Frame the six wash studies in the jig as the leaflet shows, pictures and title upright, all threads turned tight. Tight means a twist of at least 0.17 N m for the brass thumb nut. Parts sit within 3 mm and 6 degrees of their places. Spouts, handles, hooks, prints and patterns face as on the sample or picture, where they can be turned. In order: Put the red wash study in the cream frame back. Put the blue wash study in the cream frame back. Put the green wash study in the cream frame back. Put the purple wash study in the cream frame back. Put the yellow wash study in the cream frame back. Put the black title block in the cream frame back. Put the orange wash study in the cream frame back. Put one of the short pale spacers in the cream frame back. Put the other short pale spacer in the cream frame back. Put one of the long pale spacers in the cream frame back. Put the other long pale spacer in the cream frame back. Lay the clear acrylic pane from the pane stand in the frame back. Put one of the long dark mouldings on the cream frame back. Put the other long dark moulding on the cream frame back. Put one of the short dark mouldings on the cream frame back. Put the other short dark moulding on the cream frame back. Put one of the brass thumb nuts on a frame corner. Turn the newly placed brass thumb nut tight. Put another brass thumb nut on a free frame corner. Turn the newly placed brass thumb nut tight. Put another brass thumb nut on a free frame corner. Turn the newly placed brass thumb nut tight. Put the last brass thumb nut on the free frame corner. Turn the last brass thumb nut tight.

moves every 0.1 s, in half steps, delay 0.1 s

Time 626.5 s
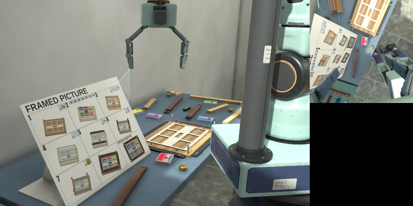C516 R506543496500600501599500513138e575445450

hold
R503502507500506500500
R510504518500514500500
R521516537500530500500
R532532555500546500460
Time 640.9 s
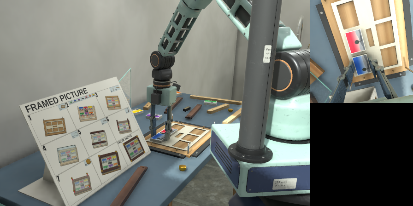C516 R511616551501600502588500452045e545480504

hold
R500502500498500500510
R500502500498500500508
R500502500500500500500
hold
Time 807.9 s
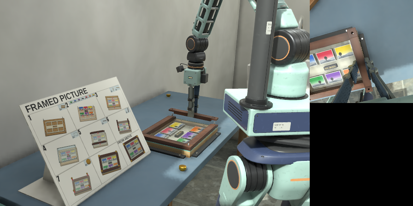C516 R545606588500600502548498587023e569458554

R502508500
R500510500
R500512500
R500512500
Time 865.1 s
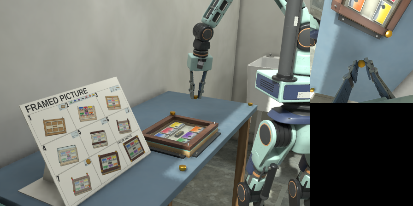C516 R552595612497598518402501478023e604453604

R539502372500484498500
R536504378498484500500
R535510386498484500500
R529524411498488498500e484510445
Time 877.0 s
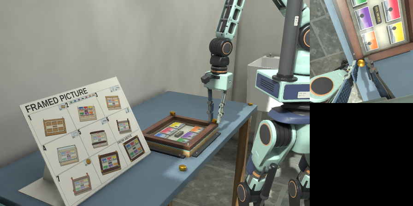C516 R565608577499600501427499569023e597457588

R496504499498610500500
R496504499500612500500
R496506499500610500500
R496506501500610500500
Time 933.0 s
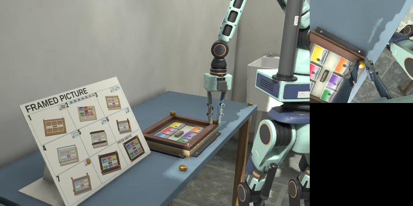C516 R565609576500600501597500525022e598458572

hold
hold
R500500500500500500510
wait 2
R498502500
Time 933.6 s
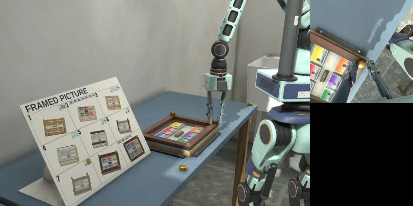C516 R565609576499600501597500525032e599458572

R498502500500500500479
hold
hold
hold
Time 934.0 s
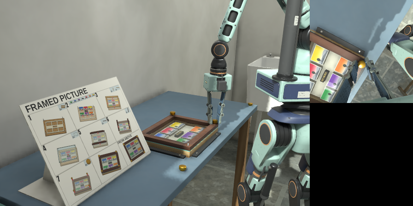C516 R565609576499600501597500525023e598458572

hold
hold
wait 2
R500500500500500500510
hold
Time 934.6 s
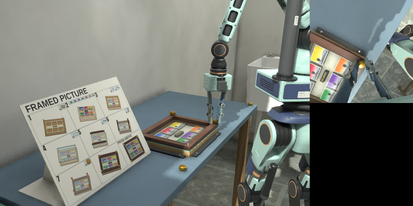C516 R565609576499600501597500525022e598458572

hold
hold
R500502500500500500479
hold
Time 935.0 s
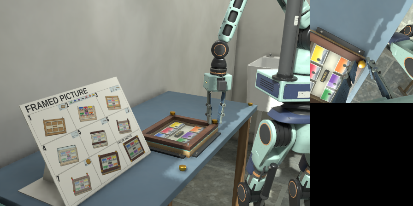C516 R565609576499600501597501525032e598458572

hold
hold
hold
hold
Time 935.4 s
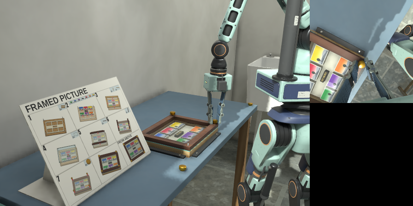C516 R565609576499600501597500525022e598458572

hold
hold
R500500500500500500510
hold
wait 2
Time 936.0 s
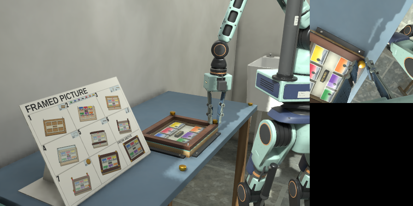C516 R565609576499600501597500525032e599458572

R500502500500500500479
hold
hold
hold
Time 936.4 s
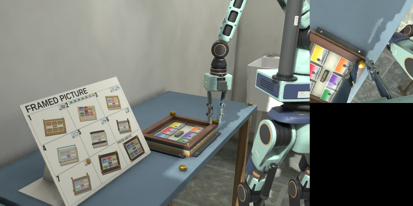C516 R565609576499600501597501525023e598458572

hold
hold
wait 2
R500500500500500500510
hold
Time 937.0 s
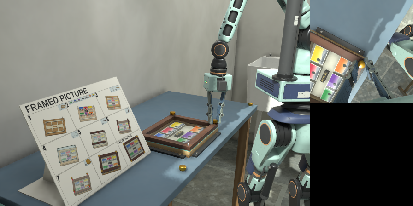C516 R565609576499600501597501525022e598458572

hold
hold
R498502500500500500479
hold
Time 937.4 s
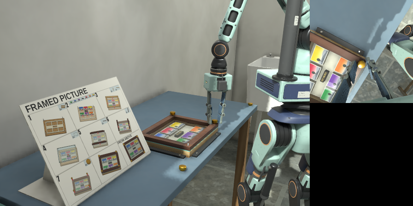C516 R565609576499600501597501525032e599458573

hold
hold
hold
hold
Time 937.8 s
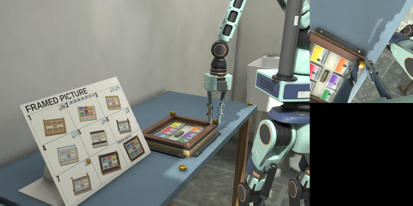C516 R565609576499600501597501525022e598458573

hold
hold
R500500500500500500510
hold
hold
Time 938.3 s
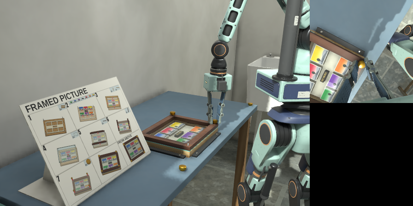C516 R565609576499600501597500525029e599458573

hold
R500502500500500500479
hold
hold
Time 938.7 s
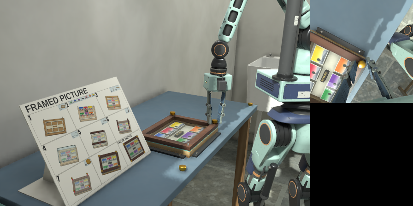C516 R565609576499600501597501525025e598458573

hold
hold
hold
hold
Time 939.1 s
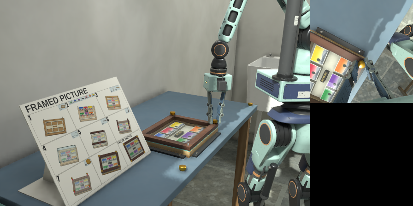C516 R565609576499600501597501525022e598458573

hold
R500500500500500500510
hold
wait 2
R500502498500500500479
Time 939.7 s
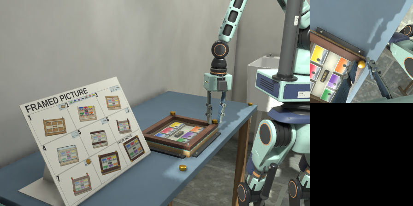C516 R565609576499600501597501525032e599458573

hold
hold
hold
hold
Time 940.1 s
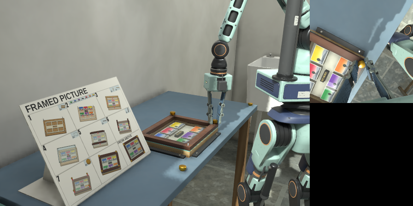C516 R565609576499600501597501525022e599458572

hold
hold
hold
R500500500500500500510
hold
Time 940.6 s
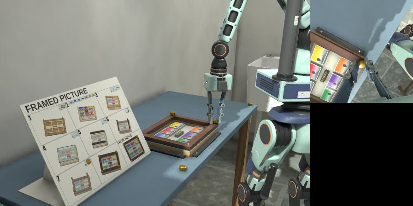C516 R565609576499600501597501525025e599458572

hold
hold
R500502500500500500479
hold
hold
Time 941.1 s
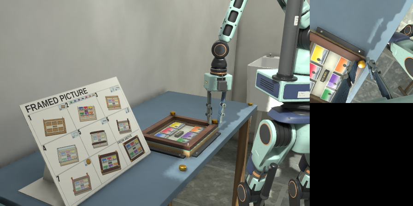C516 R565609576499600501597501525031e599458572

hold
hold
hold
hold
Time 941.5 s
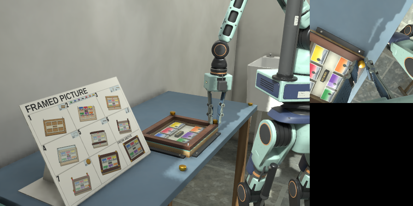C516 R565609576499600501597501525022e599458572

hold
R500500500500500500510
hold
hold
hold
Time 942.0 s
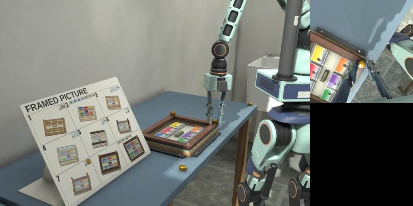C516 R565609576499600500597501525032e599458572

R500502500500500500479
hold
hold
hold
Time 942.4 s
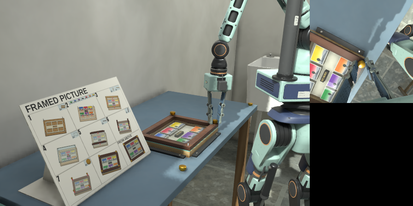C516 R565609576499600501597501525023e599458572

hold
hold
hold
hold
R500500500500500500510
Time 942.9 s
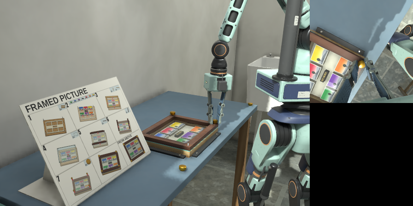C516 R565609576499600501597501525022e599458572

hold
hold
hold
R500502500500500500480
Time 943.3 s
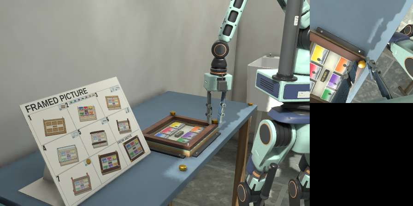C516 R565609576499600501597501525032e599458572

hold
hold
hold
hold
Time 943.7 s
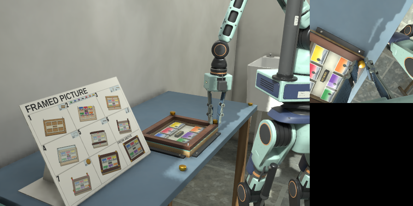C516 R565609576499600501597501525022e599458572

hold
hold
hold
R500500500500500500510
hold
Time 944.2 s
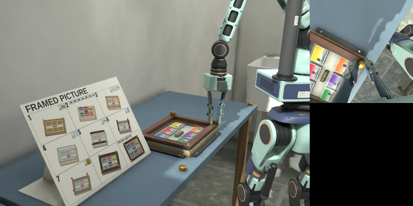C516 R565609576499600501597501525024e599458572

hold
hold
R500502500500500500479
hold
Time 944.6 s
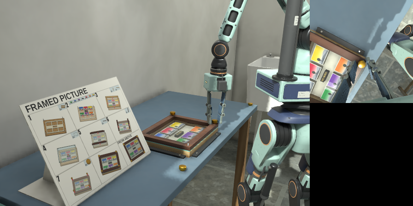C516 R565609576499600501597501525031e599458572

hold
hold
hold
hold
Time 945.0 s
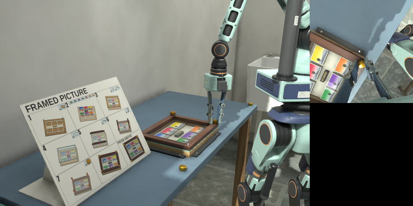C516 R565609576499600501597501525022e599458572

hold
hold
R500500500500500500510
hold
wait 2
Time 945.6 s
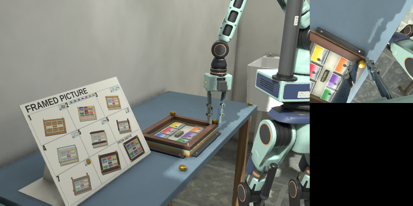C516 R564609576499600501597501525032e599458572

R500502500500500500479
hold
hold
hold
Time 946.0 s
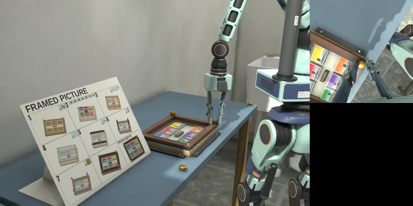C516 R565609576499600501597501525023e598458572

hold
hold
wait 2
R500500500500500500510
hold
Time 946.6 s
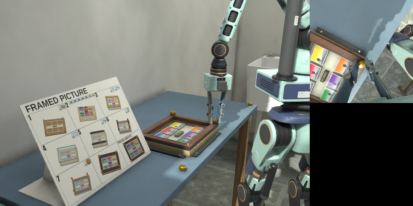C516 R565609576499600501597501525022e598458572

hold
hold
R500502500500500500479
hold
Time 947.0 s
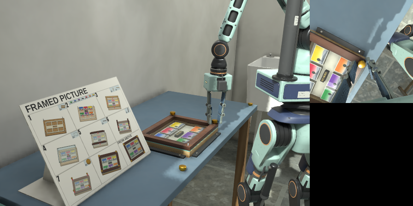C516 R565609576499600501597501525032e599458572

hold
hold
hold
hold
